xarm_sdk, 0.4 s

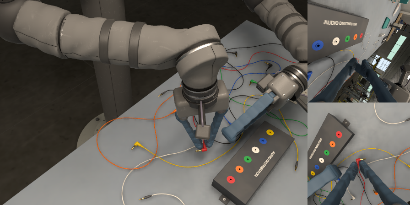R 622 75 50, 8 14 -99, -25 -96 -16, 5. L 644 127 79, 16 -87 -46, 31 -40 86, 13. Camera 923 -159 594, -62 23 -75, 36 93 0
right.set_servo_cartesian([622.4, 75.1, 50.2, -171.0, -2.2, -14.9])
right.set_gripper_position(33)
left.set_servo_cartesian([644.3, 127.4, 78.9, 118.2, 11.6, 16.9])
left.set_gripper_position(92)

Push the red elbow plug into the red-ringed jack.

right.set_servo_cartesian([613.7, 65.5, 63.6, -155.9, -10.6, -6.2])
right.set_gripper_position(0)
left.set_servo_cartesian([648.3, 99.1, 70.3, 118.2, 11.6, 17.1])
